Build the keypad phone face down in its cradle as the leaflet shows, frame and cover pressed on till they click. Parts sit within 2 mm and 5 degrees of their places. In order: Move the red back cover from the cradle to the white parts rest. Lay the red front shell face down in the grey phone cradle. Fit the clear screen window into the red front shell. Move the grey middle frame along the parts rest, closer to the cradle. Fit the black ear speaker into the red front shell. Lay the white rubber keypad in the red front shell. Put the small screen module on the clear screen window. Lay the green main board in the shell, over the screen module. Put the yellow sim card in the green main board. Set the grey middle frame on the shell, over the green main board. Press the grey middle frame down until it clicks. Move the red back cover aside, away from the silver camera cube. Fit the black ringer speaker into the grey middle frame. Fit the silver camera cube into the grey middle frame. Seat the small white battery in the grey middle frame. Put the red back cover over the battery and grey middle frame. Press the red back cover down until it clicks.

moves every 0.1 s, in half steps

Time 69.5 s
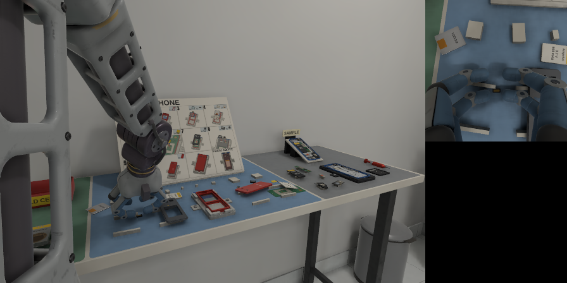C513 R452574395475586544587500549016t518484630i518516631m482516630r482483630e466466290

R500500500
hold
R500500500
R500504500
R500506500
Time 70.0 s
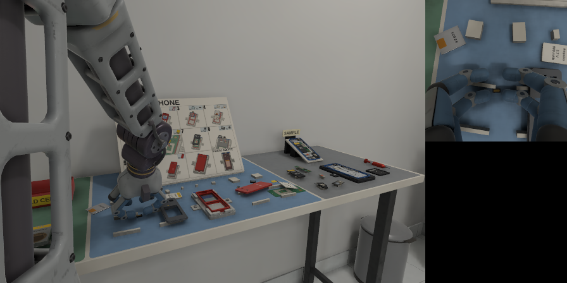C513 R452574395475586544587500549016t518484630i518516631m482516630r482483630e466466290

R500506500
R500506500
R500508500
hold
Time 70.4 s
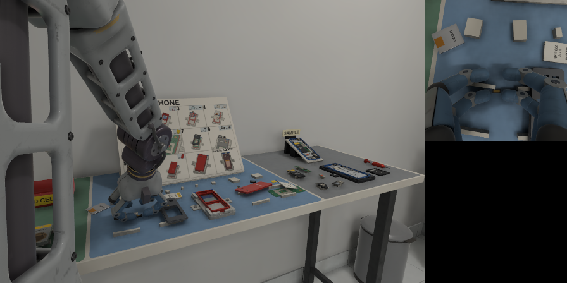C513 R452575395475586544587500549016t518484630i518516631m482516630r482483630e466466291

hold
R500500500
hold
Rr500501501
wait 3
R500500500t500503500i500496500m500497500r500503500
R500498500t500505500i500495500m500495500r500505500
Ri500495500r500505500
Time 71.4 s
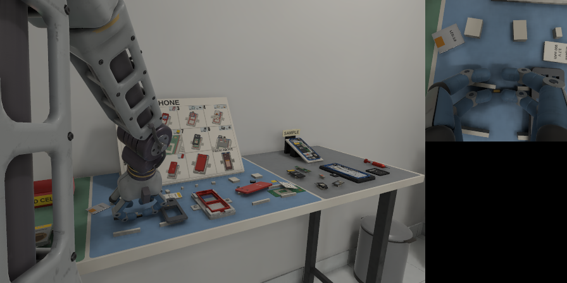C513 R452575395475586544587500549011t518486630i518514631m482514630r482486631e466466291

Rt500504500i500495499m500495500r500505499
Rt500503501i500495500m500495501r500505500
Rt500503500i500495500m500495500r500505500
Rt500504500i500495500m500495500r500500501
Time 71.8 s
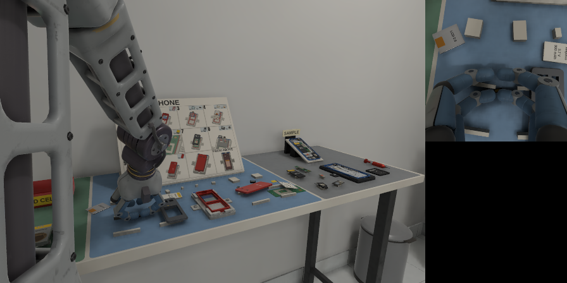C513 R452575395475586544587500549001t518491631i518508631m482508631r482492631e466466291

Rt500504500m500496500r500498500
Rt500504500r500498500
Rt500501498i500496497m500497498r500506497
Rt500501498i500495497m500497498r500507498
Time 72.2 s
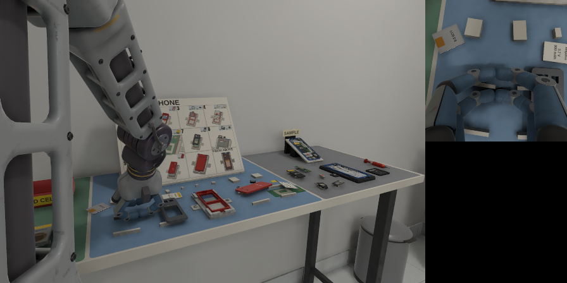C513 R452575395475586544587500549000t518493631i518506631m482505631r482491631e466466291

hold
Rt500502499
Rt500499499i500500499m500500499r500501499
Rt500495500i500506500m500506500r500495500
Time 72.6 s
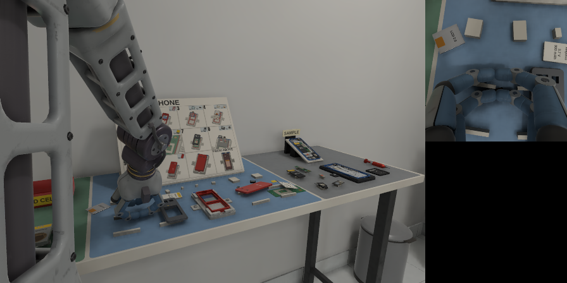C513 R452575395475586544587500549000t518492630i518505630m482506631r482493631e466466291

Rt500492500i500510500m500510500r500491500
Ri500510500m500509500
Rt500496500
hold
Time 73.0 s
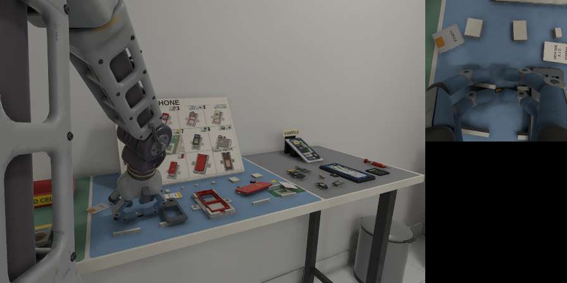C513 R452575395475586544587500549016t518484630i518516630m482515630r482484631e466466291

hold
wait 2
R500484500
R500466500
R500448500
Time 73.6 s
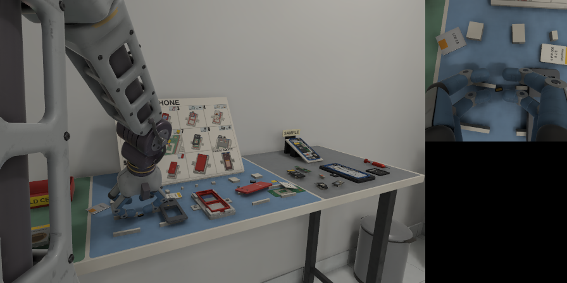C513 R452572395475586544587500549016t518484630i518516630m482516630r482484631e466466289

R499444502
R500468500
R500496500499500497500
R503510499
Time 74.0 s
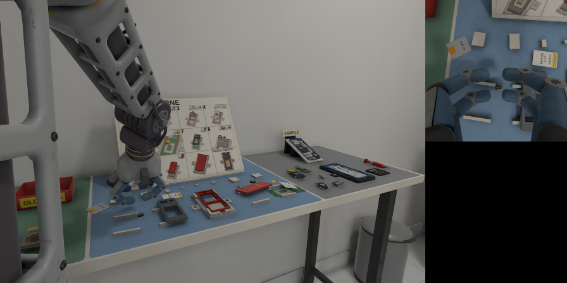C513 R452565395476586544587500549016t518484630i518516630m482516630r482484631e466465285

R500504500
hold
hold
R500488500t500502500i500499500m500499500r500502500
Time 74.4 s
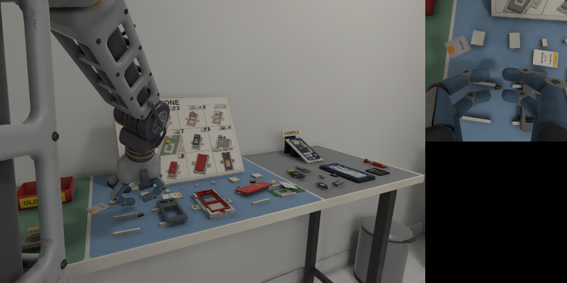C513 R452565395476587544587499549016t518484630i518516630m482516630r482484631e465465285

R499474502501494498500r500502499
R496472502496468488500t500504499i500495498m500495498r500505498
R492478502490442478500t500501500i500498500m500499500r500501500
R490490501489424472500t500501499i500498499m500498499r500502499
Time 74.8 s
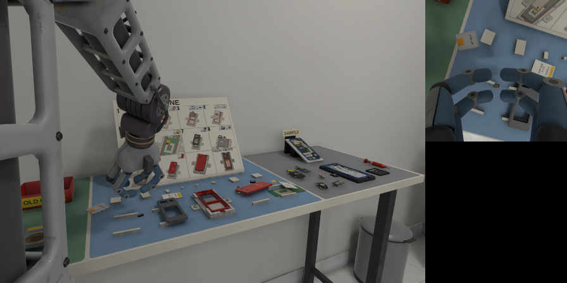C513 R451560395475591533570493571010t518487630i518513629m482513630r482487630e465465287

R490496496490416475500t500499501i500501501m500501501r500499501
R493502496488412478500r500499501
R497504493488410485500
R500506493487408490500
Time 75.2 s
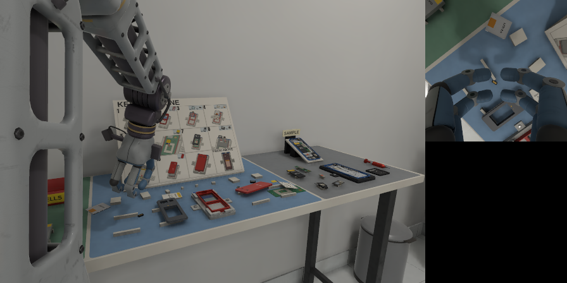C513 R450561393474596509511494599012t518486631i518514630m482514630r482487631e465467297

R501506491489410495500
R503508492490412501500
R506512494490418505500
R508516495490430508500
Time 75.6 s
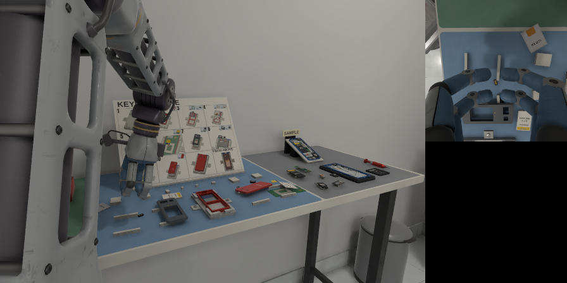C513 R451563391475596486452500588012t518486631i518514630m482514630r482487631e466470309

R508516495492446509500
R505518496494466506500
R501516498498482503500
R500510500
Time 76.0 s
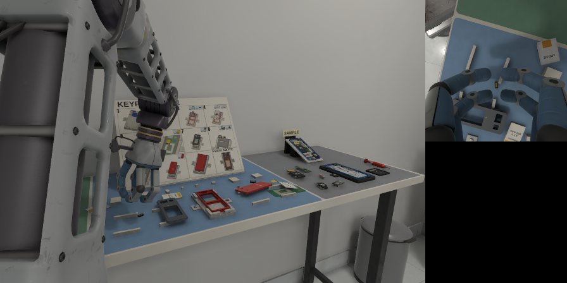C513 R451566390475594478434500575012t518486631i518514630m482514630r482487631e466473316

R500504500
hold
hold
R500502500503500495500
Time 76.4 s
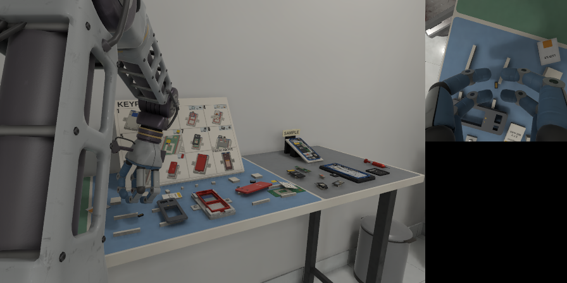C513 R451566390475594478434500575012t518486631i518514630m482514630r482487631e466473316

R500506500508500491500
R500520500512502489500
R500532500513502487500
R498536499509502489500
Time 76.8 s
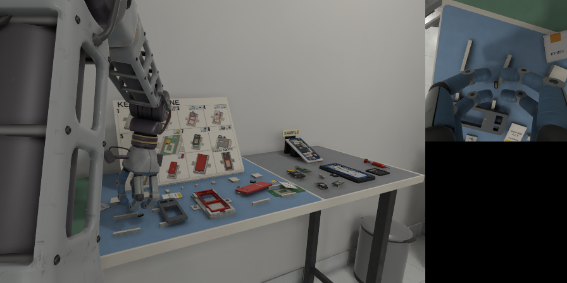C513 R452570390482597485435500576012t518486631i518514630m482514630r482487631e465472313

R501530498
R503522499501500498500
R500514500
hold
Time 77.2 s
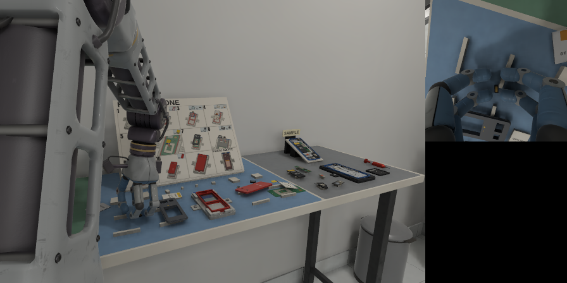C513 R452575390485598486435500576012t518486631i518514630m482514630r482487631e464472314

R500502500
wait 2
R500500500
R500504500
R500506500
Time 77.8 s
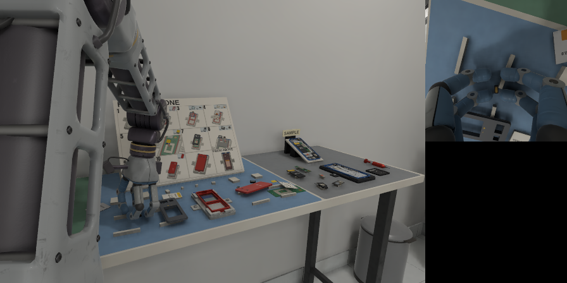C513 R452576390485598486435500576012t518486631i518514630m482514630r482487631e464472314

R500506500
R500506500
R500506500
R500506500
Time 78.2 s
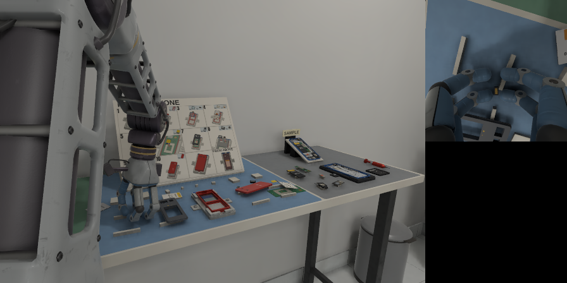C513 R452577390485598486435500576012t518486631i518514630m482514630r482486631e464472315

R500500500
Ri500500501r500499500
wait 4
Rt500501500r500501500
Rt500505500i500496500m500496500r500504500
Ri500495500m500495500r500505500
Rt500505500i500495500r500505500
Rt500504500i500495500m500495500r500505500
